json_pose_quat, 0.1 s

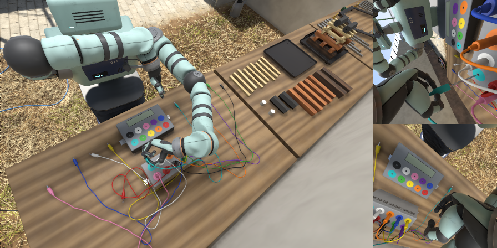R 434 138 1037, 92 4 -40, -40 29 -87, 11, tips 14 23 90, 14 56 92, 5 36 62. L 625 -14 1010, 23 -80 -55, 95 31 -5, 2, tips 14 -28 90, 17 -49 92, 5 -38 52. Base. Camera 786 -38 1584, -35 33 -88, 47 87 14
{"right": {"position": [0.434, 0.138, 1.037], "rotation": [0.448, -0.509, 0.665, -0.314], "gripper": 0.011, "thumb": [0.014, 0.023, 0.090], "index": [0.014, 0.056, 0.092], "middle": [0.005, 0.036, 0.062]}, "left": {"position": [0.625, -0.014, 1.010], "rotation": [0.372, 0.507, 0.719, -0.297], "gripper": 0.002, "thumb": [0.014, -0.028, 0.090], "index": [0.017, -0.049, 0.092], "middle": [0.005, -0.038, 0.052]}, "base": [0.000, 0.000, 0.000]}

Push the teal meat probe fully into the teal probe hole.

{"right": {"rotation": [0.448, -0.509, 0.664, -0.314], "thumb": [0.014, 0.023, 0.091]}, "left": {"position": [0.625, -0.014, 1.006], "gripper": 0.000, "thumb": [0.016, -0.037, 0.087], "index": [0.017, -0.041, 0.087]}}
